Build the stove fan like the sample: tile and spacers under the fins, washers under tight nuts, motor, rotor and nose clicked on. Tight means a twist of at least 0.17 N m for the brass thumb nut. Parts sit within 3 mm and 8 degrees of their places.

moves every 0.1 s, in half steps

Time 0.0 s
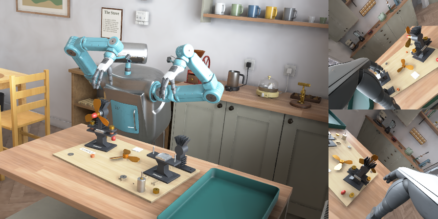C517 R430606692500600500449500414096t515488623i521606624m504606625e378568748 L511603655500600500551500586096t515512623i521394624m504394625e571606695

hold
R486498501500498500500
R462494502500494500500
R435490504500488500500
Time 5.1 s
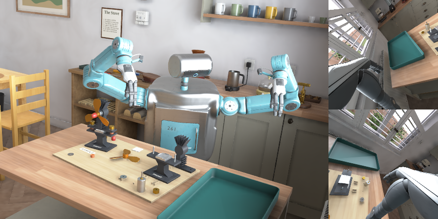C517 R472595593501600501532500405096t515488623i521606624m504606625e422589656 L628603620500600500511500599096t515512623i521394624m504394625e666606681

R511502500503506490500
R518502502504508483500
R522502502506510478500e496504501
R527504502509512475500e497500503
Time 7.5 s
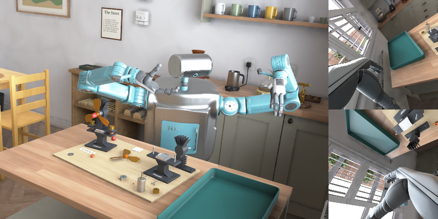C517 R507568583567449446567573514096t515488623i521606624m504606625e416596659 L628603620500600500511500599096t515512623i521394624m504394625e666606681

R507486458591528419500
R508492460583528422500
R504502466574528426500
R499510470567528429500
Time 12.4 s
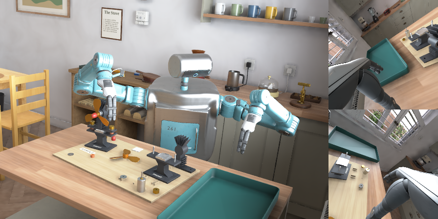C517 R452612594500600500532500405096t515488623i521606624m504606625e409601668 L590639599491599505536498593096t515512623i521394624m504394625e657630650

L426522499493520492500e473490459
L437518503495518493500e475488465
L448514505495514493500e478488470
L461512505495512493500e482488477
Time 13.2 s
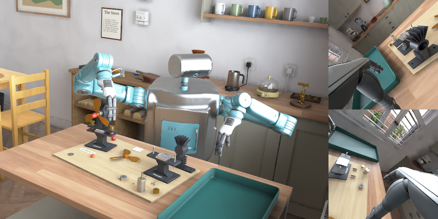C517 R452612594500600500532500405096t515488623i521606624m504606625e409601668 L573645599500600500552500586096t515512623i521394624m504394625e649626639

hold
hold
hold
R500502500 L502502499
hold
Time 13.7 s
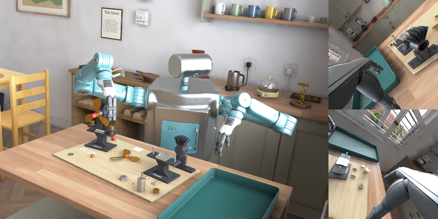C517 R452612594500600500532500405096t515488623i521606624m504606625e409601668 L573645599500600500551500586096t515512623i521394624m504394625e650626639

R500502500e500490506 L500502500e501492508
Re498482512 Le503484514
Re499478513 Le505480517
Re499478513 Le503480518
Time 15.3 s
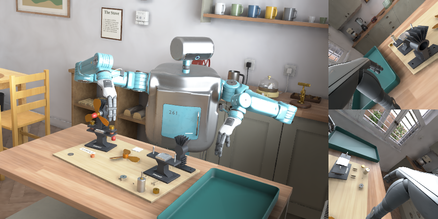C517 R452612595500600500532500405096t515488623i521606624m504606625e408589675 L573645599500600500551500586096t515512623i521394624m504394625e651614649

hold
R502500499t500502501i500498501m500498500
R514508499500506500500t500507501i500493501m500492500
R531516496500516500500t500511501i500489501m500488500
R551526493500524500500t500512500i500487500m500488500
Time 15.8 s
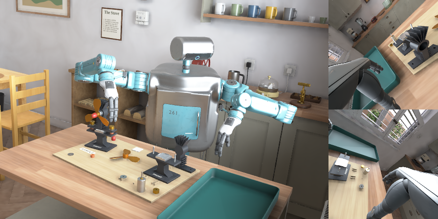C517 R455614594500600500527500404088t515495624i521598626m504599625e409589674 L573644599500600500551500586096t515512623i521394624m504394625e651614649

R564532492500530500500t500506501i500497500m500499500
R572538491500534500500t501522500i500487501m500493500e529488459
R575540490500536500500t500504500i500497500m500495500e537486451
R579540488500536500500e548484442
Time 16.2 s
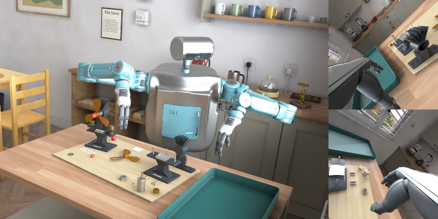C517 R469621592500600500504500400061t516512625i521586626m504590625e415587665 L573644599500600500551500586096t515512623i521394624m504394625e651614649

R579540488500538500500e557490437
R582538489500538500500
R584538491500538500500
R590534488498536501500
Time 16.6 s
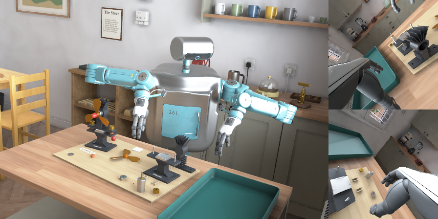C517 R486629590500600501477501403068t515506624i521589626m504589625e428585652 L573644599500600500551500586096t515512623i521394624m504394625e651614648

R594530487498536501500
R590530488500536500500e605500444
R580530490500534500500e597500458
R560530494499528498500
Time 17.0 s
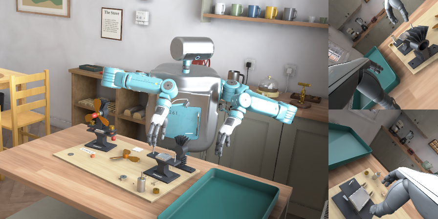C517 R504636588499600501453500412068t515506624i521589626m504589625e449585640 L573644599500600500551500586096t515512623i521394624m504394625e651614648

R539532495499524498500
R520532496500518500500
R510526498498514501500
R504516500
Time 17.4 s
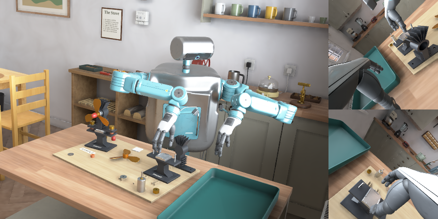C517 R510642587499600500441500419068t515506624i521589626m504589625e458589637 L573645599500600500551500586096t515512623i521394624m504394625e651614649

R500506500
hold
hold
hold
R500520504
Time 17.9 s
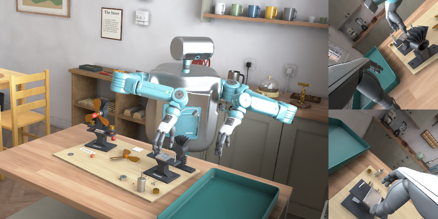C517 R510643587500600500440499420068t515506624i521589626m504589625e458589637 L573644599500600500551500586096t515512623i521394624m504394625e651613649

R498540507
R498548505502500499500
R499544503
R500534500
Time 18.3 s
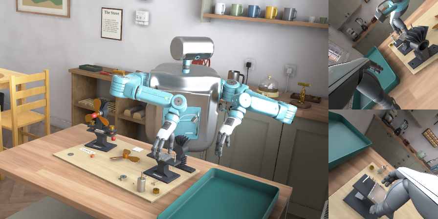C517 R510652588500600500440500420068t515506624i521589626m504589625e458594636 L573644599500600500551500586096t515512623i521394624m504394625e651613649

R500526500
hold
R500504500
hold
Rt500504500i500496500m500495500
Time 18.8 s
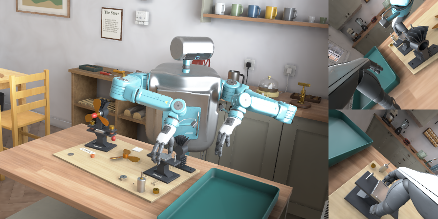C517 R510655588500600500440500420068t515506624i521589626m504589625e458596636 L573644599500600500551500586096t515512623i521394624m504394625e651613649

R500500500
Rt500504500i500496500m500495500
Rt500504500i500495500m500495500
Rt500504500i500495500m500495500
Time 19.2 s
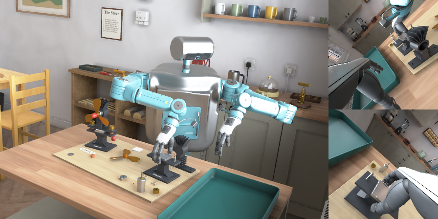C517 R510655588500600500440500420058t515510624i521584625m504583625e458596636 L573644599500600500551500586096t515512623i521394624m504394625e651613649

Rt500504500i500495500m500495500
Rt500504500i500495500m500495500
Rt500504500i500495500m500495500
Rt500499500i500498500m500500499
Rt500511499i500494499m500497499
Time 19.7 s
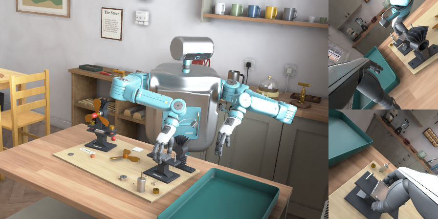C517 R510655588500600500440500420050t515513625i521578626m504578625e458596636 L573644599500600500551500586096t515512623i521394624m504394625e651613649

Rt501523496i500486498m500493498
Rt502532492i499480495m500489497
R500496500
R500492500t503532492i499479495m500487497
R500486500
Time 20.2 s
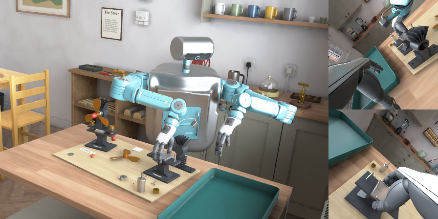C517 R510655588500600501440500420046t515516624i521576625m504577625e458596636 L573645599500600500551500586096t515512623i521394624m504394625e651614649

R500480500e501482502
R500476500
R500472500
R500472500
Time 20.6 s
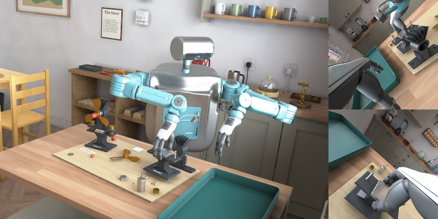C517 R510650588500600500440500420046t516515625i521576625m504576625e458593636 L573644599500600500551500586096t515512623i521394624m504394625e651613649

R500476500
R500482500
R500486500
R500490500
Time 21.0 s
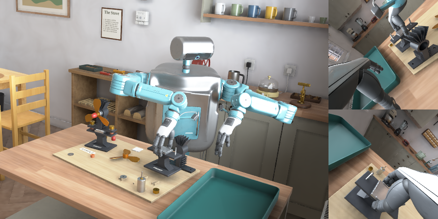C517 R510647588500600500440500420046t516515625i521576625m504576625e458591637 L573644599500600500551500586096t515512623i521394624m504394625e651613649

hold
hold
hold
R498494501498492501500
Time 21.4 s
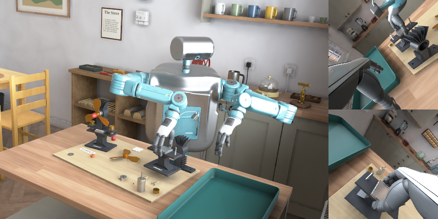C517 R510647588500600500441500420046t516515625i520576625m504576625e458591637 L573644599500600500551500586096t515512623i521394624m504394625e651613649

R494492502498484501500t501532491
R492490501499474503500
R490488502497468503500
R491486504494464507500
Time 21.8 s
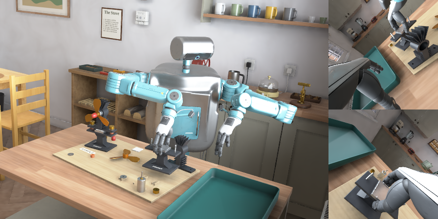C517 R508645588498600498457497410046t515516624i520576625m504577625e452590638 L573644599500600500551500586096t515512623i521394624m504394625e651613649

R489484504492464507500e463488515
R489484504490464508500e463486516
R489486504489464511500e468484517
R491488506487464511500
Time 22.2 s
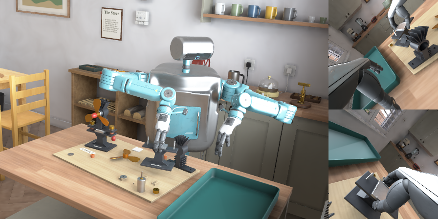C517 R506643589492599489483488402046t515516624i520576625m504577625e445588641 L573644599500600500551500586096t515512623i521394624m504394625e651613649

R491488504487466511500
R489488504487466511500
R489488504487466511500
R490490506487466511500
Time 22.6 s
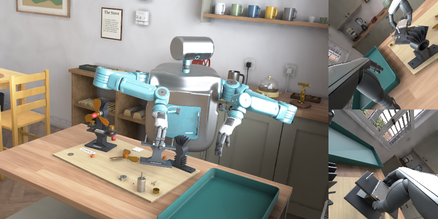C517 R503641589488597478509479403046t515516624i521576625m504577625e438587645 L573645599500600500551500586096t515512623i521394624m504394625e651613649

R490490506488466513500
R489492504488466513500e470490522
R489492504488466513500
R489492504490464513500
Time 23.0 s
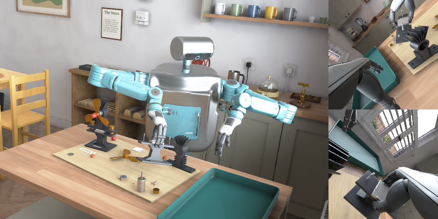C517 R501640590486593466535473410046t515516624i521576625m504577625e431586650 L573645599500600500551500586096t515512623i521394624m504394625e651614649

R489492504492464512500
R489494504494464513500
R489494504494464513500
R490494506496464512500e474490527
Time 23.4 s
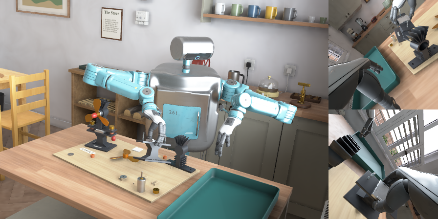C517 R499639590488590459560474424046t515516624i521576625m504577625e424586655 L573644599500600500551500586096t515512623i521394624m504394625e651613649

R490496506500464511500e478486526
R489496504502462510500e484476526
R489496504503462512500
R491492506504464511500
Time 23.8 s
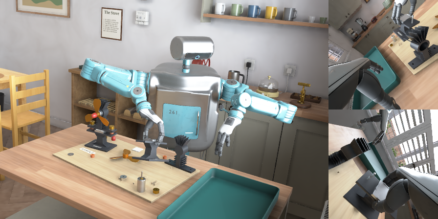C517 R497639591492590457580480443046t515516624i521576625m504577625e420582660 L573644599500600500551500586096t515512623i521394624m504394625e651613649

R493496505506466509500
R496494501502478506500
hold
hold
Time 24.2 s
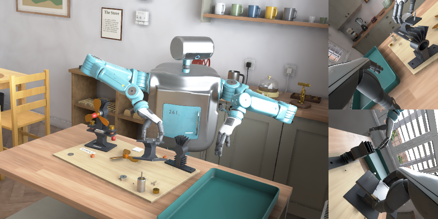C517 R496638591494591458587484454046t515516624i521576625m504577625e421577662 L573644599500600500551500586096t515512623i521394624m504394625e651613649

R500498500500500500500
hold
hold
R499494503504484505500e506490500
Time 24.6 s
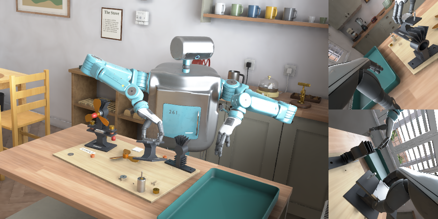C517 R496638591494591459588485455046t515516624i521576625m504577625e421577662 L573644599500600500551500586096t515512623i521394624m504394625e651613649

R497492503507470508500e500500500
R497488503509464507500e494522496
R496490506511464506500e494530491
R497492508512462508500
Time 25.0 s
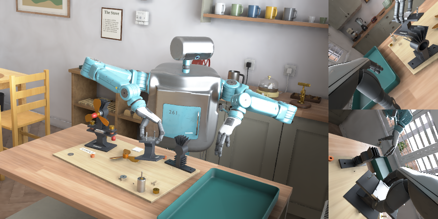C517 R495637592499594465597492477046t515516624i521576625m504577625e420580661 L573644599500600500551500586096t515512623i521394624m504394625e651613649

R498488507512462508500
R501490508513462506500
R502490506513464506500
R502490506513464506500
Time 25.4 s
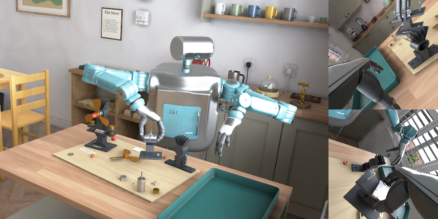C517 R495636594503597474600498504046t515516624i521576625m504577625e423586657 L573645599500600500551500586096t515512623i521394624m504394625e651613649

R502490506513464506500
R502494506513464506500
R502496506514464508500e539502468
R502498506514464508500
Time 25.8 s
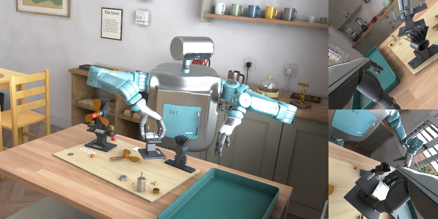C517 R496635596504599485595501530046t515516624i521576625m504577625e429588650 L573645599500600500551500586096t515512623i521394624m504394625e651613649

R502500506511464506500
R502504506510464505500
R502510506510464505500
R504516505510464505500e547510473
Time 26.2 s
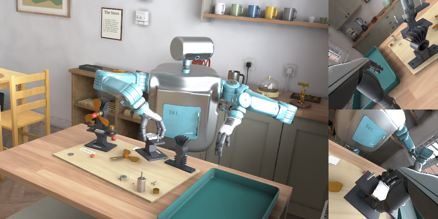C517 R496637597504600494584500554046t515516624i521576625m504577625e438590644 L573644599500600500551500586096t515512623i521394624m504394625e651614649

R504520505509462505500e550510474
R504526505506464504500e546514475
R503532503506466504500e544518481
R501534502503470503500e537518484
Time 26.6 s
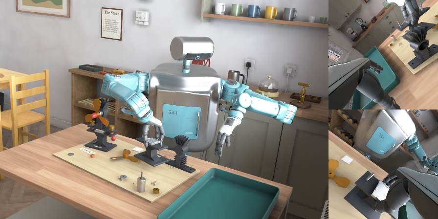C517 R497643598502600499568499574046t515516624i521576625m504577625e448593639 L573645599500600500551500586096t515512623i521394624m504394625e651614649

R501530502501474502500e529516486
R501526502501480502500e522514491
R500520500501486502500e519512493
R500510500e509506496
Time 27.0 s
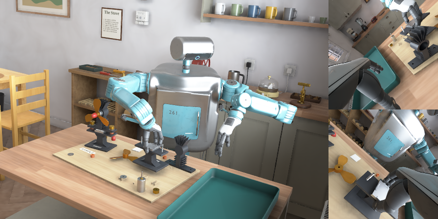C517 R497649598501600500557499582046t515516624i521576625m504577625e453597637 L573644599500600500551500586096t515512623i521394624m504394625e651614649

Re502500499
hold
hold
hold
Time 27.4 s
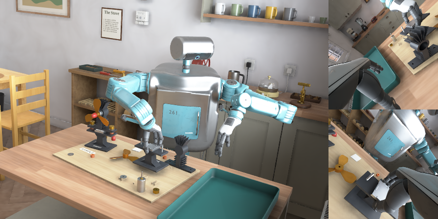C517 R497649598501600500557499582046t515516624i521576625m504577625e453597637 L573645599500600500551500586096t515512623i521394624m504394625e651613649

R501510502498502501500
R501522502
R499524503498502501500
R500518500
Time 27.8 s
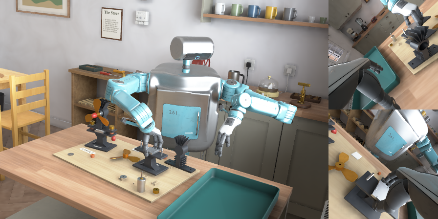C517 R496654598500600499558501581046t515516624i521576625m504577625e452599637 L573645599500600500551500586096t515512623i521394624m504394625e651613649

R500512500
R501510502
R501504502
hold
hold
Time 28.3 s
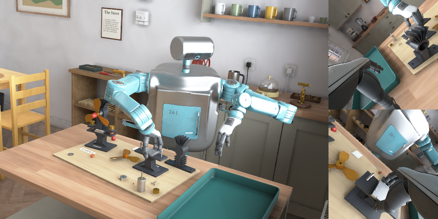C517 R497655598501600499558501581046t515515624i521576625m504577625e452600637 L573644599500600500551500586096t515512623i521394624m504394625e651613649

R500504500t501517498i500490499m500494499
Rt500501500i500500501m500500501
R500504500t500499500i500501500m500501500
Rt500499500i500502500m500502500
Rt500499499i500502499m500502499
Rt500498500i500502500m500503500
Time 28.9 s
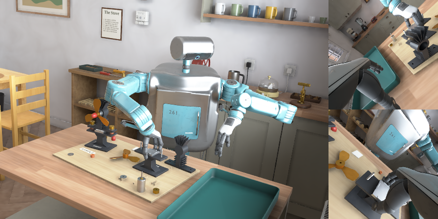C517 R497656598500600499558501581051t514513624i521579625m504579625e452600637 L573645599500600500551500586096t515512623i521394624m504394625e651613649

Rt500493500i500508500m500508500
hold
Rt501496500
hold
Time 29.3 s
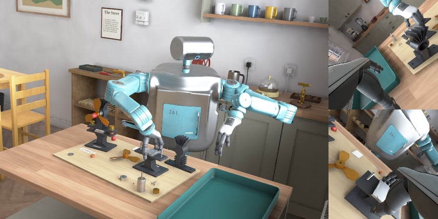C517 R497656598500600499558501581065t515507624i521586625m504586625e452600637 L573644599500600500551500586096t515512623i521394624m504394625e651613649

R500492500 L489494500500502500500t500495501i500505501m500506500
R500476500 L468484502501504502500t500489501i500511501m500511500
R500460500t500507500i500495500m501494500e499474503 L444474505502508506500t500489501i500513501m500512500
R500452500t500513500i500489500m501489500e500468504 L426466510503512512500t500488500i500511500m500512500
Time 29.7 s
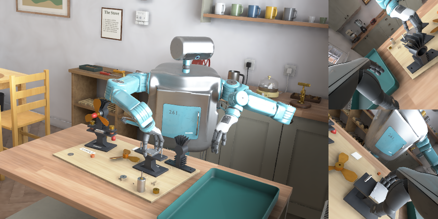C517 R497651598500600499558501581062t515508624i521585625m504585625e452598637 L567642600498600501554500584083t515502624i521406626m504404625e647613644

R499450503500504500500t500513500i500488500m500488500 L419462517496516517500t500488500i500511500m500512500
R497456503500508500500t500502500i500496500m500496500 L418464528487520520500t500488500i500511500m500512500
R483462507501516502500t501513498i500492499m500496499 L417468539480520521500t500488500i500511500m500512500
R464464512500524504500t499500500i500497500m500498500 L414472549481516516500t500489500i500511500m500512500
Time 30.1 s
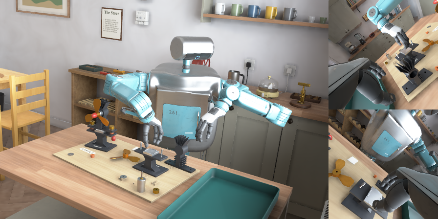C517 R495642599500600499563501578040t516520624i521574625m504575625e449593639 L549634604485599494564514576054t515488625i521420626m504419625e640615638

R442468521497530508500t500503500i500497500m500496500 L411478557486508508500t500490500i500505500m500507500
R420474527495534510500t501513497i500491498m500495499e413470551 L408482562493502498500t500498500i500506500m500505500
R409486531496536512500t503533489i500478493m500489496e413474558 L408492562501496491500t500497500m500503500
R407496532496536512500t500501500i500499500m500499500e417484563 L411506563509490484500t500496499i500504499
